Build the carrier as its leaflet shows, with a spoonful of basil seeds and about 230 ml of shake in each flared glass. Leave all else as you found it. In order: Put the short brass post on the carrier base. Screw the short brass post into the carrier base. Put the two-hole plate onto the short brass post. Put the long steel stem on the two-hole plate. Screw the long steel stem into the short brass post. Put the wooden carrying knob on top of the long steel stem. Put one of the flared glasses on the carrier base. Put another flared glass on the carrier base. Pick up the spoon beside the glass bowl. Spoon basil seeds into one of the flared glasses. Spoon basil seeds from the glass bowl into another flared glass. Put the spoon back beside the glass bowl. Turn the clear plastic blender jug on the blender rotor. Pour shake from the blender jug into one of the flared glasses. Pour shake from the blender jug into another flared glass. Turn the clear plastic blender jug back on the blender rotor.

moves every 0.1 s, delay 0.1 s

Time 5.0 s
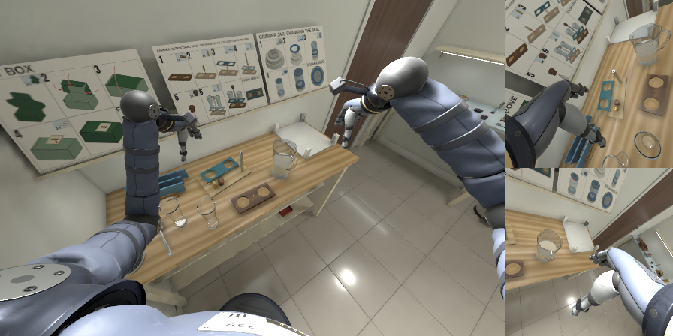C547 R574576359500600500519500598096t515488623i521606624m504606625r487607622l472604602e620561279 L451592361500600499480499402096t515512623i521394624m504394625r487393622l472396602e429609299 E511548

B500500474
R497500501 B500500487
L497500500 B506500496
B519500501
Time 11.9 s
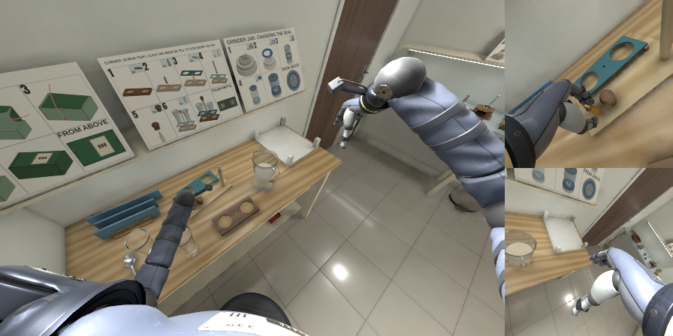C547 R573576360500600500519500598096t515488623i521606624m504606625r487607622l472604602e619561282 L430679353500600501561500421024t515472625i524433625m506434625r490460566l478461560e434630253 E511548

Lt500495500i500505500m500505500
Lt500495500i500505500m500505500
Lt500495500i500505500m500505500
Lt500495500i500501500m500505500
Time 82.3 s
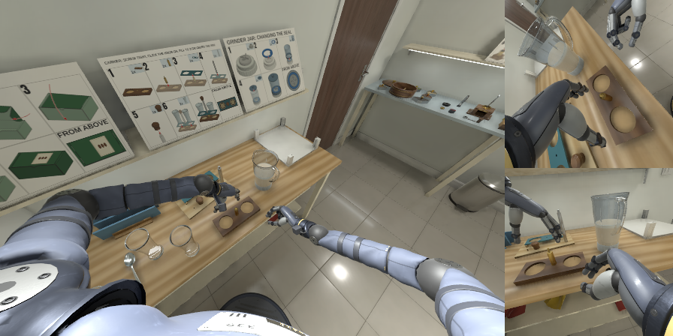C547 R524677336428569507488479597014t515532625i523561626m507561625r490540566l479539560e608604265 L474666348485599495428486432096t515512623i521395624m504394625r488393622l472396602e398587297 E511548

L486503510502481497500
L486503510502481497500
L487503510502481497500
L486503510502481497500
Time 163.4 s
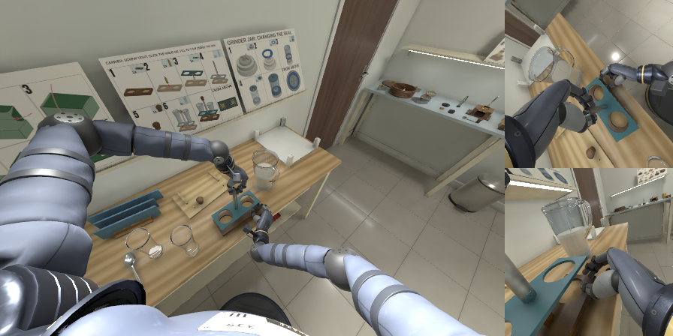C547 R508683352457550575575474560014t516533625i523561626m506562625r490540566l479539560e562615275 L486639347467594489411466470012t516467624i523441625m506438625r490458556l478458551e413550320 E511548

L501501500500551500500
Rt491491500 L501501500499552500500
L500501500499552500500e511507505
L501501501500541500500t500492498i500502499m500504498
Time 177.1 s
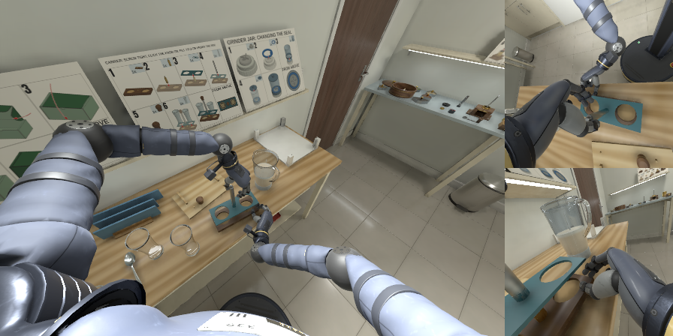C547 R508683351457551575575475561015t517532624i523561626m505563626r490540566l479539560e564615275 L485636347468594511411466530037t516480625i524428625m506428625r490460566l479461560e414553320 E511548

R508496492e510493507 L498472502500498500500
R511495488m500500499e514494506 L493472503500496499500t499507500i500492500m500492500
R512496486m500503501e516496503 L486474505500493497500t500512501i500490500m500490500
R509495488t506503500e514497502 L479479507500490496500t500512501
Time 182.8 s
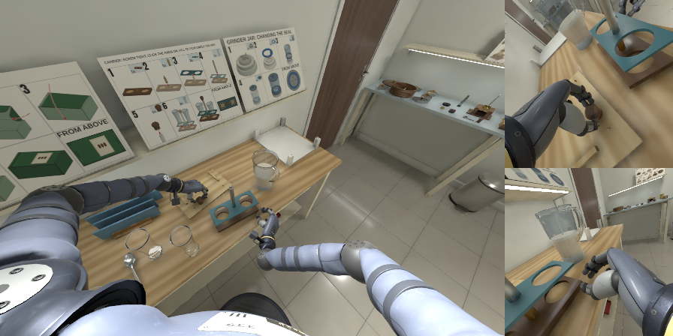C547 R514680344457552574575475561014t515532625i523561626m506561626r490540566l479539560e572612277 L437680363500600500416500446032t515478625i524431626m506431625r490460566l479461560e393581296 E511548

Lt501487497i499506498m500505498r500500498l500500499
Lt502473491i498512496m500511495r500500497l500500497
Lt503464486i498518494m499517493l501500497
Lr500500497
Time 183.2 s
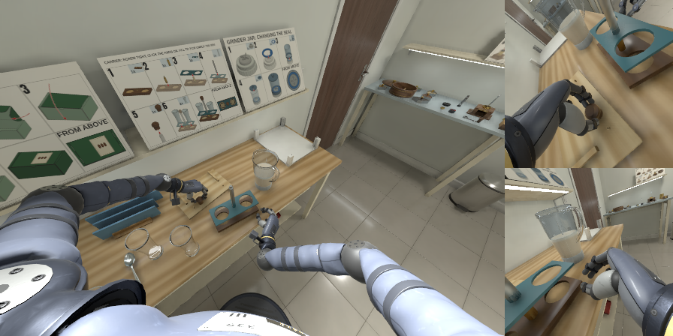C547 R514680344457552574575475561014t515532625i523561626m506561626r490540566l479539560e572612277 L437680363500600500416500446028t515475624i524432625m506432625r490460564l479461558e393581296 E511548

Li498519494m499518493r500500497l501499497
Lt504467487i497519494
Lm500517493r500500497
Lr500500497l500500498
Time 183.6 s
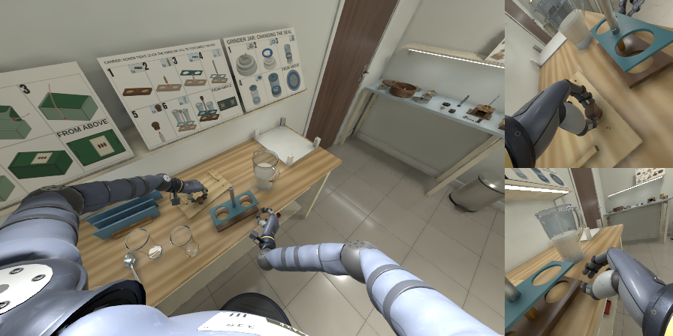C547 R514680344457552574575475561014t515532625i523561626m506561626r490540566l479539560e572612277 L437680363500600500416500446027t515475624i525432625m505433625r490460561l479460555e393581296 E511548

hold
L500498500r500499497l500500498
L500495500
L500489499500501500500
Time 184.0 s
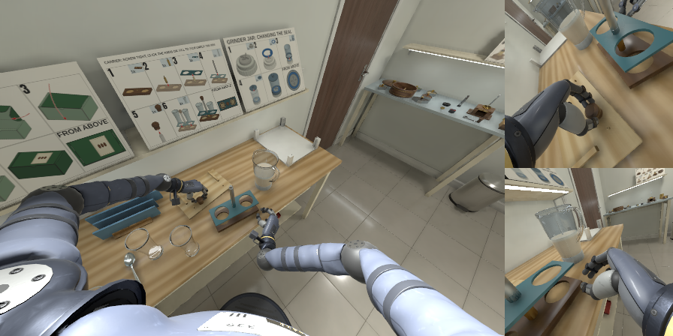C547 R514680344457552574575475561014t515532625i523561626m506561626r490540566l479539560e572612277 L437680363500600500416500446027t515475624i525432625m506433625r491460558l479460553e393580296 E511548

L502484497r499499499l500499499
L505478493500503500500e491481500
L510473487500507500500
L515468482500510500500r500498499l500499499
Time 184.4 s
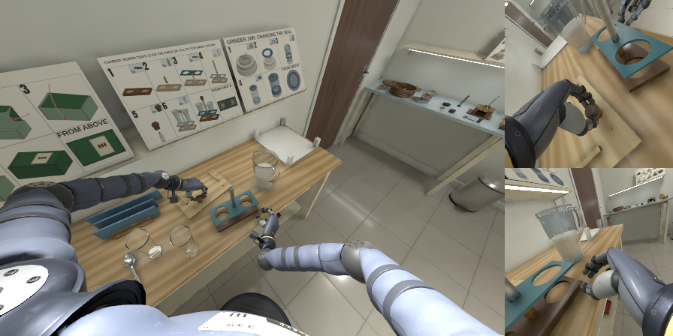C547 R514680344457552574575475561014t515532625i523561626m506561626r490540566l479539560e572612277 L438672361500600500414500449027t515475624i525432625m506433625r490459557l479459552e389573295 E511548

L520467476500513500500
L524464476500516500500
L528462479499517500500
L531460484499518499500
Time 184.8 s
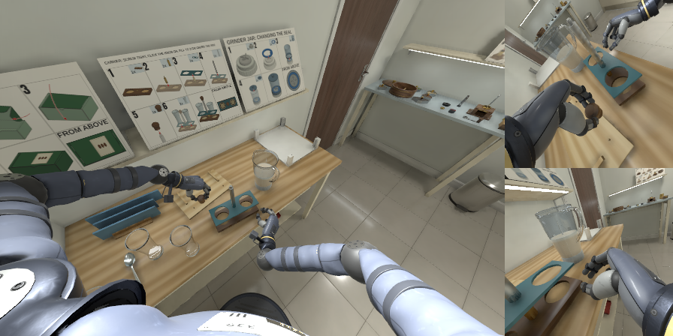C547 R514680344457552574575475561014t515532625i523561626m506561626r490540566l479539560e572612277 L448657352500600501405500468027t515475624i525432625m506433625r490457556l478458551e385565293 E511548

L533459490499519499500e504487509
L534459496499519500500e509487515
L535460501500518500500e514491519
L534462507500517500500e519492523
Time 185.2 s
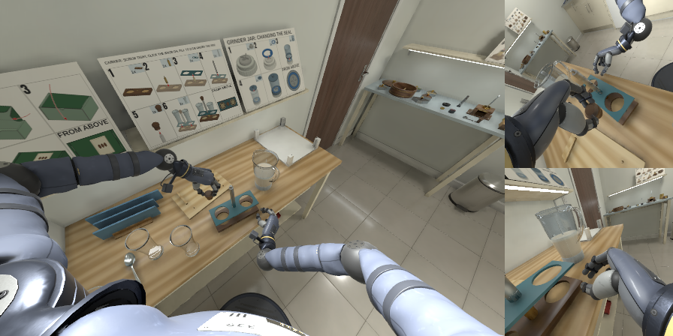C547 R514680344457552574575475561014t515532625i523561626m506561626r490540566l479539560e572612277 L462640348500600500400500495027t515475624i525432625m506433625r490457556l478458551e388560299 E511548

L533463511499516500500
L529468513499514500500
L524475512500512500500
L517483509500508500500
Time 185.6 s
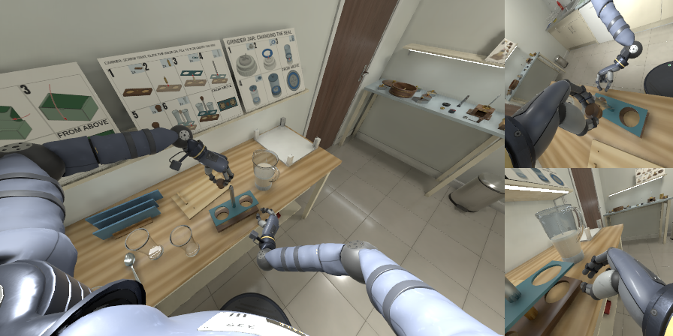C547 R514680344457552574575475561014t515532625i523561626m506561626r490540566l479539560e572612277 L475625352500600500402500517027t515475624i525432625m506433625r490457556l478458551e397557308 E511548

L510490505500504500500
L504495502
hold
hold
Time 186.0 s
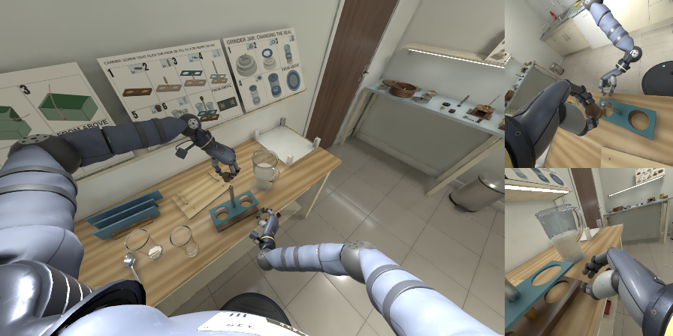C547 R514680344457552574575475561014t515532625i523561626m506561626r490540566l479539560e572612277 L479621355500600500403500523027t515475624i525432625m506433625r490457556l478458551e400557311 E511548

hold
hold
L500500500
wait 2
L501500498
L503501495
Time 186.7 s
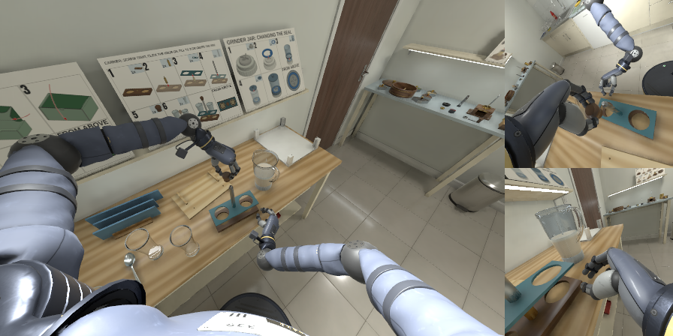C547 R514680344457552574575475561014t515532625i523561626m506561626r490540566l479539560e572612277 L479622355500600500403500523027t515475624i525432625m506433625r490457556l478458551e400557311 E511548

L506502491
L507503489i496520493
L507502489
L506502491
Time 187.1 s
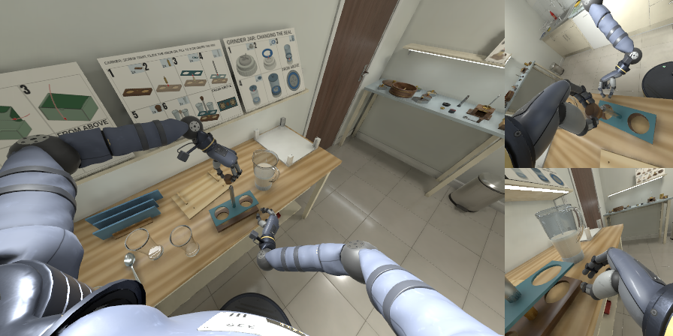C547 R514680344457552574575475561014t515532625i523561626m506561626r490540566l479539560e572612277 L481623351500600500403500523027t515475624i524432625m506433625r490457556l478458551e400557310 E511548

L504501494
L502501497
L501500499
hold
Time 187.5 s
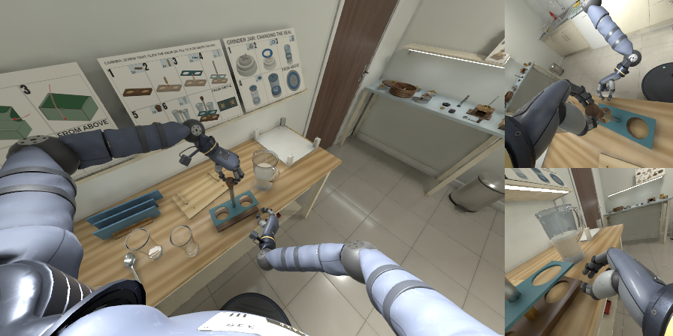C547 R514680344457552574575475561014t515532625i523561626m506561626r490540566l479539560e572612277 L482623349500600500403500523027t516475624i523432625m506433625r490457556l478458551e399557310 E511548

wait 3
L500501500
L500502500
L500503500
L500503499
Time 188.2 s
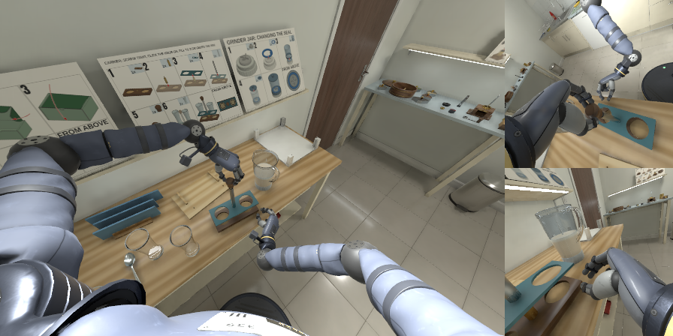C547 R514680344457552574575475561014t515532625i523561626m506561626r490540566l479539560e572612277 L482624349500600500403500523027t516475624i523432625m506433625r490457556l478458551e400558310 E511548

L500503499
L500503500
hold
hold
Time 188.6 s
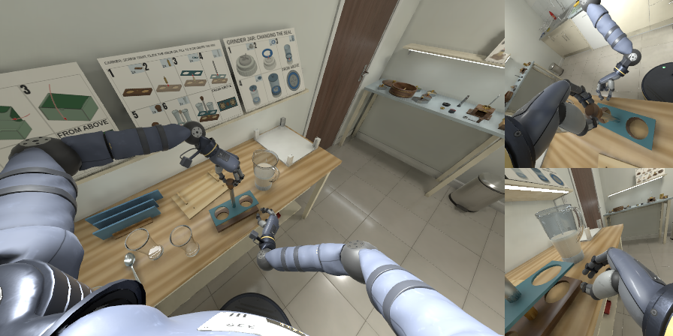C547 R514680344457552574575475561014t515532625i523561626m506561626r490540566l479539560e572612277 L482625349500600500403500523027t516475624i523432625m506433625r490457556l478458551e400558310 E511548

hold
L500503499e501498501
L500506499
L500507500
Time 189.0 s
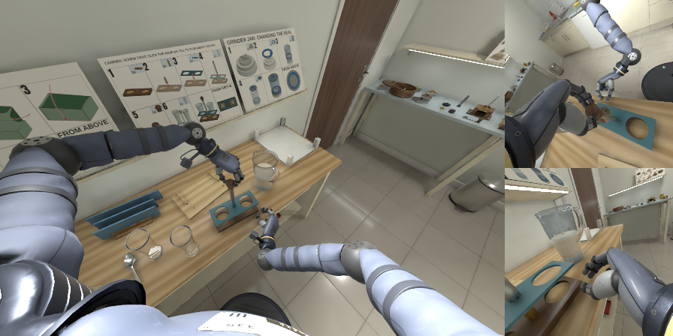C547 R514681344457552574575475561014t515532625i523561626m506561626r490540566l479539560e572612277 L482626349500600500403500523027t516475624i523432625m506433625r490457556l478458551e400558310 E511548

L500507500
L500507500
L500509500
L500512500
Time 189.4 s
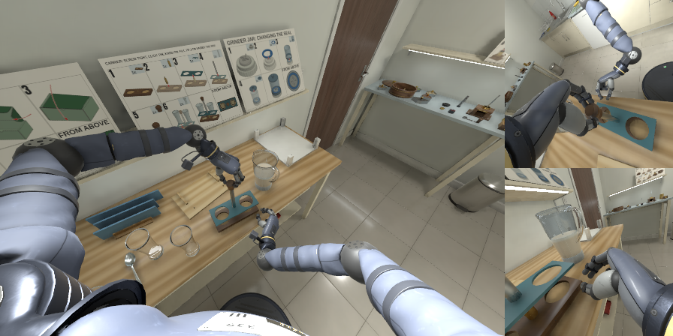C547 R514681344457551574575475561014t515532625i523561626m506561626r490540566l479539560e572612278 L483628349500600501403500523027t516475624i523433625m506433624r490457556l478458551e400559311 E511548

L499514500
L499514500t503465487i498518495
hold
hold
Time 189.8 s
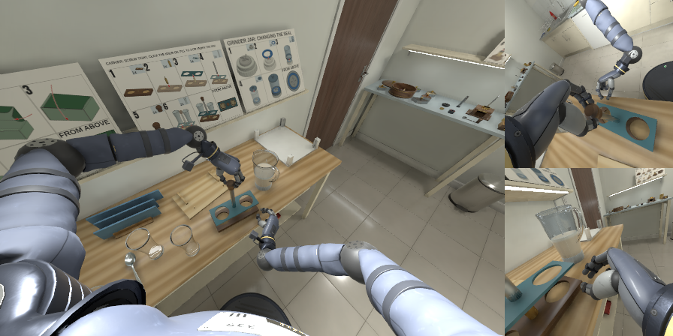C547 R514681344457551574575475561014t515532625i523561626m506561626r490540566l479539560e572612278 L483628350501600501403500523027t515476624i524433625m506435623r490457556l478458551e401560311 E511548

hold
L498508500
L498505500
L499501500
L499498500
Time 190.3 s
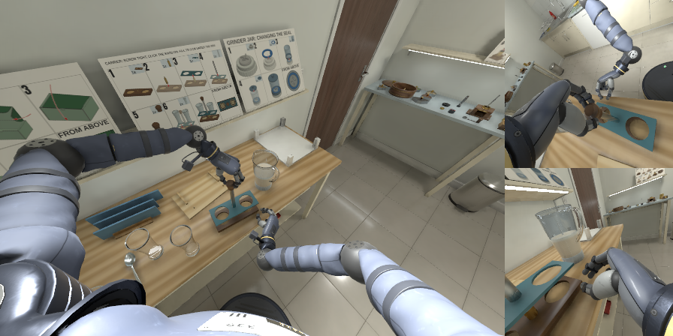C547 R514681344457552574575475561014t515532625i523561626m506561626r490540566l479539560e572612277 L483628349500600500403500523027t515476624i524433625m506434624r490457556l478458551e400559311 E511548

L499495500
L500493499
L500493499
hold
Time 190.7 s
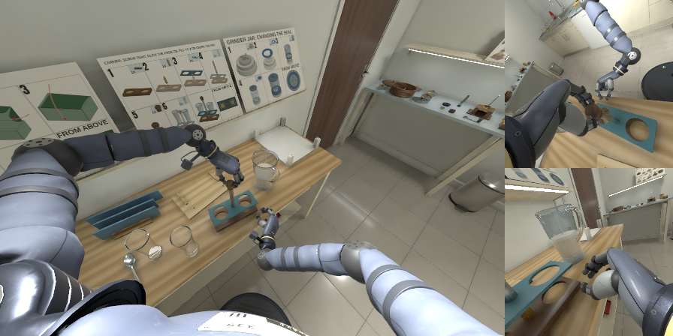C547 R514681344457552574575475561014t515532625i523561626m506561626r490540566l479539560e572612277 L482627348500600500403500523027t515476624i524432626m506434624r490457556l478458551e400559310 E511548

L501496500
L501497500
hold
hold
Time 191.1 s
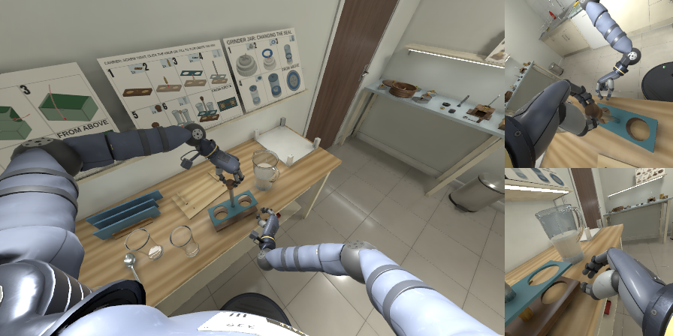C547 R514681344457552574575475561014t515532625i523561626m506561626r490540566l479539560e572612277 L482627349500600500403500523027t515476624i524432626m506434624r490457556l478458551e400559310 E511548

hold
hold
hold
L502500499t504462485i497520493m499517493
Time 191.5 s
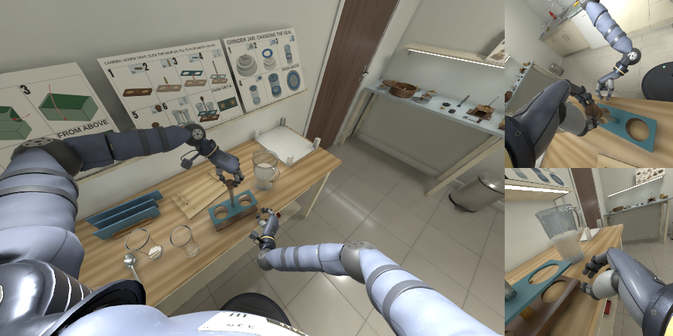C547 R514681344457552574575475561014t515532625i523561626m506561626r490540566l479539560e572612277 L482627349500600500403500523027t515476624i524432626m506434624r490457556l478458551e400559310 E511548

L503501500t504460483i497522492m499518492
L503502500m500519492
L503502500t503469489i498517495m501514495
Lt501489498i499506499m500505499
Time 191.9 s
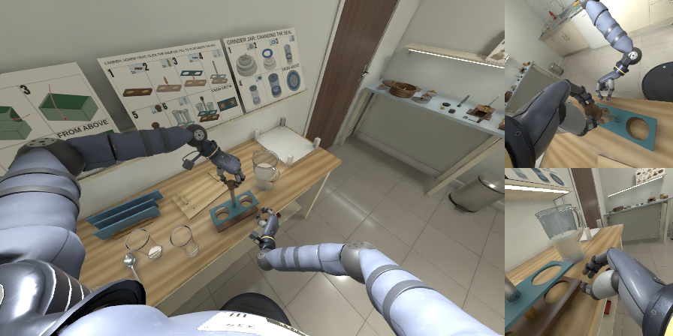C547 R514681344457552574575475561014t515532625i523561626m506561626r490540566l479539560e572612277 L484628349500600500403500523027t516476624i524433626m506434624r490457556l478458551e401559311 E511548

Lt500501500i500499500m499499500
Lt500502500i500497500m499498500
Lt500502500i500496500m500496500
Lt500502499i500495500m500495500
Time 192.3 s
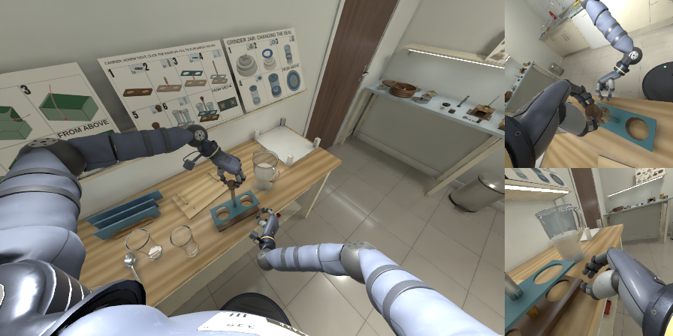C547 R514681344457552574575475561014t515532625i523561626m506561626r490540566l479539560e572612277 L484628349500600500403500523033t515479625i524430626m505432625r490457556l478458551e401559311 E511548

Lt500510499i500489499m500488500r500502504l500501504
Lt500513499i500489499m501488500r500501504l500501503
Lt500509500i500492500r500502507l501502506
Lt500502500l500500503
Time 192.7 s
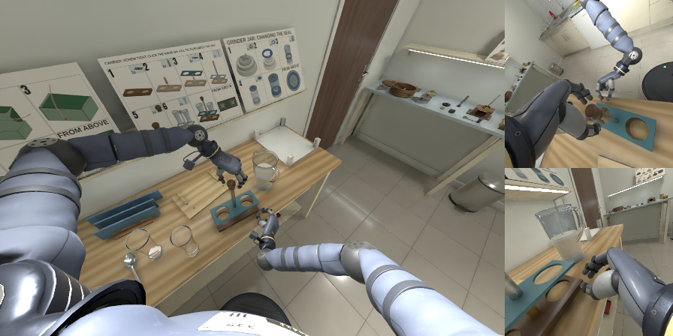C547 R514681344457552574575475561014t515532625i523561626m506561626r490540566l479539560e572612277 L484628349500600500403500523057t515490624i524418625m506419625r490459560l478460554e401559311 E511548

Lr500500504l500500503
Lm500499501r500500502l500500502
Lr500500502
hold
Lr500500502l500500501
hold
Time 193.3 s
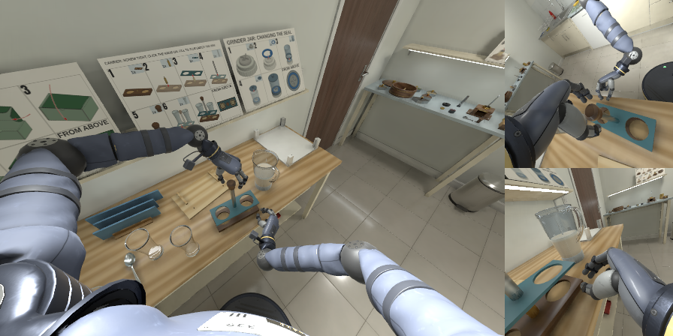C547 R514681344457552574575475561014t515532625i523561626m506561626r490540566l479539560e572612277 L484628349500600500403500523056t515489624i524418626m506417626r490459566l478460559e401559311 E511548

Rt500495501i501507501m500503500r500500501
Rt500482502i500521503m500514502r499499514l501499504
Rt500467501i499532502m499524503r498511539l501501526 Ll501501501
Rt500462498i498536497m498534501r497545553l497524546
Rt500471497i497525496m498532498r498562541l492558540
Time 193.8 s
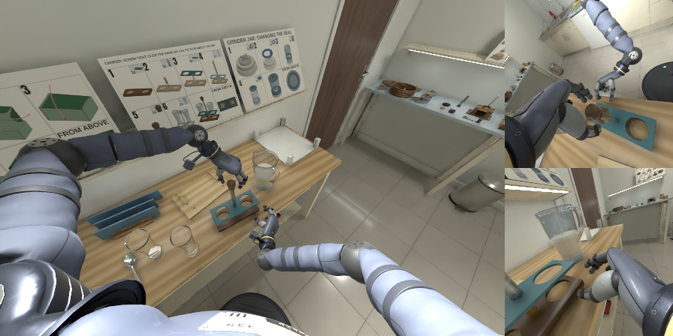C547 R514681344457552574575475561082t515497626i523597627m505591628r488563616l478547598e572612277 L484628349500600500403500523056t515489624i524418626m506417626r490459567l479461560e401559311 E511548

Rm498520497r499551517l491560519
Rm499510497r500528501l496538499
Rr500512498l500514495
Rt500501501i500499501m500500499r500505499l501507497
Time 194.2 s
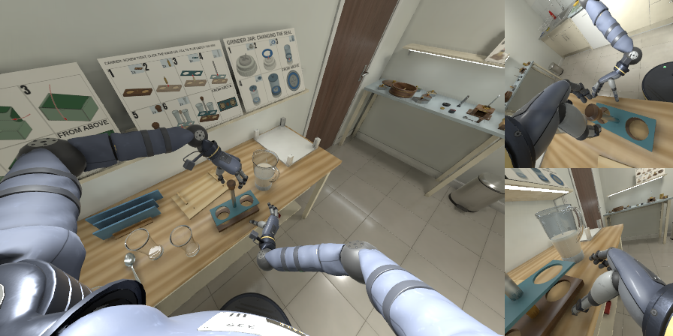C547 R514681344457552574575475561096t515488623i521606624m504605625r487604622l471598605e572612277 L484628349500600500403500523056t515489624i524418626m506417626r490459567l479461560e401559311 E511548

R497497498500499501500m500499500 L500497500
R494493496500497501500e503495506 L500492500
R488486492500495502500e505489512 L500483500e498490500
R483480487499493503500e507486515 L500474499e497486499
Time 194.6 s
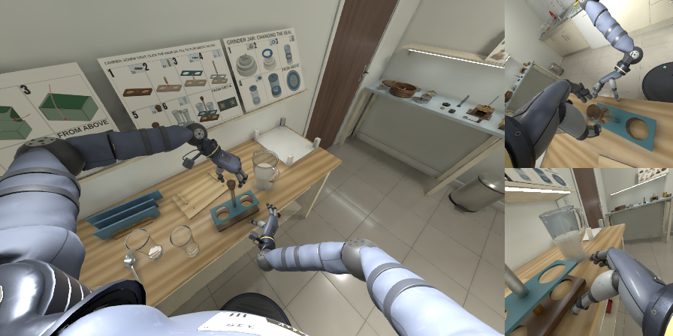C547 R511677342453551572573476564096t515489623i521604625m504604625r487605622l472601604e573609279 L484624349500600500403500523056t515489624i524418626m506417626r490459567l479461560e400557311 E511548

R478475484498491504500e507482516 L500467499e496485499
R474472482498489504500e505481517 L500463499e497485498
R472472480498488505500e503482516 L501464500e498486499
R470475479498487505500e501484514 L500469500e498488499
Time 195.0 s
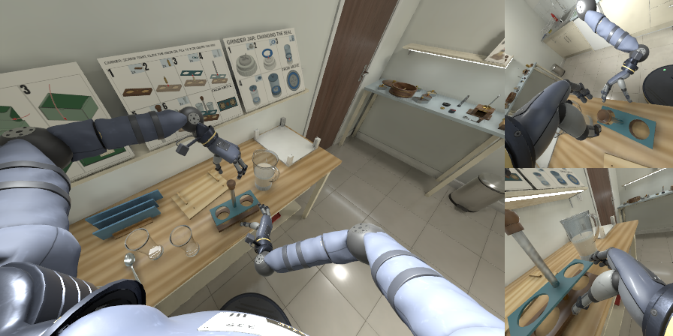C547 R498664332438549561562484577096t515489623i521604625m504604625r487605622l472602604e576601287 L484607349500600500403500523056t515489624i524418626m506417626r490459567l479461560e399551310 E511548

R469477479498487505500e498486511 L500478500
R468479478498486506500 L500488500
R465481477498485506500 L500495500
R462484475498485506500
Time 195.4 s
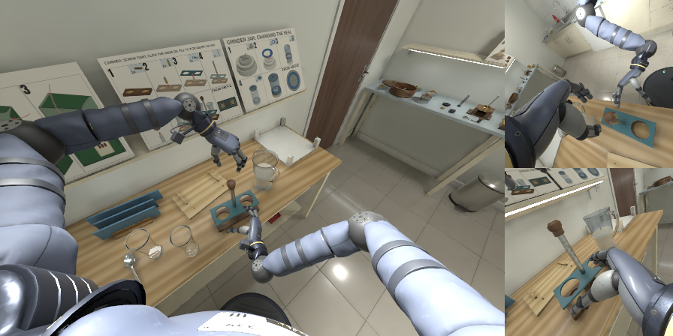C547 R483655322423545545546491588096t515489623i521604625m504604625r487605622l472602604e574597290 L484603349500600500403500523056t515489624i524418626m506417626r490459567l479461560e399548310 E511548

R463487475498485506500
R465491476498485506500
R466496477498485506500
R467500478498486506500e492510494
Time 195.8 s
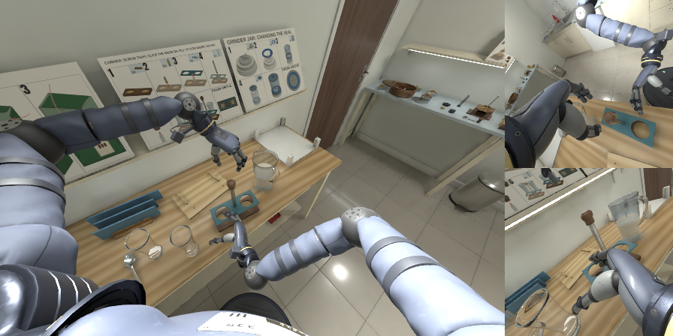C547 R469652312413540528528496596096t515489623i521604625m504604625r487605622l472602604e569596292 L484603349500600500403500523056t515489624i524418626m506417626r490459567l479461560e399548310 E511548

R470502480498488505500e496516489
R476502484498490504500e499516488
R484501489499493503500e499511492
R492501494
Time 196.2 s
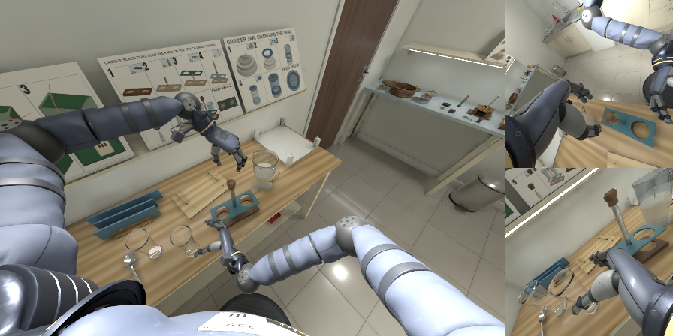C547 R458653304407535513514500599096t515489623i521604625m504604625r487605622l472602604e567602288 L484602349500600500403500523056t515489624i524418626m506417626r490459567l479461560e399548310 E511548

R497500498500499501500
hold
hold
hold
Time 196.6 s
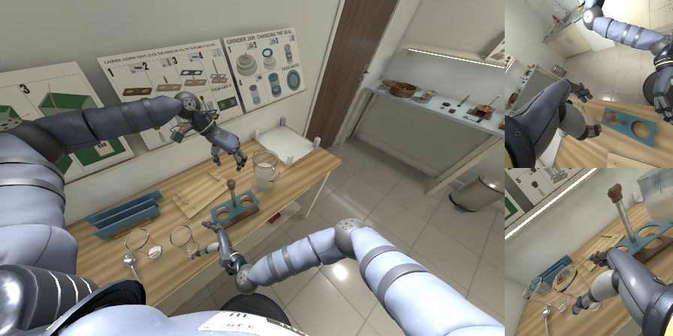C547 R457653304407534512513500599096t515489623i521604625m504604625r487605622l472602604e567602287 L484602349500600500403500523056t515489624i524418626m506417626r490459567l479461560e399548310 E511548

hold
R493503501e497506495
R485506502t500505501i500495501m500495500r500496500l500498501e490511491
R477508502t500506502i500496501m500498500r500495500e482511490
R472510504t500512503i500493502m500497501e475510490
